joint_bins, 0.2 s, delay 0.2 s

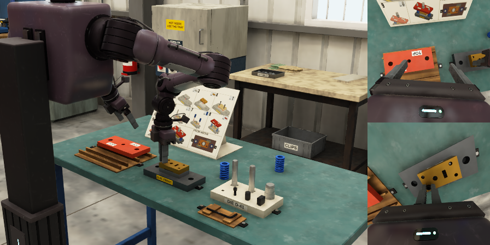R joints 68 27 -101 96 -71 -21 -1, 389 -76 73, -1 0 -100, -37 -93 0, 12. L joints 12 47 -37 127 -62 -60 -78, 412 136 169, 49 -13 -86, -25 -97 0, 110. Torso joints 905. Base. Camera -762 -1142 724, 73 61 -31, 64 -76 0

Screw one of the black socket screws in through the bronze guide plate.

126 129 130 128 128 127 216 0 128 128 128 128 128 128 128 255 128 128 128 128
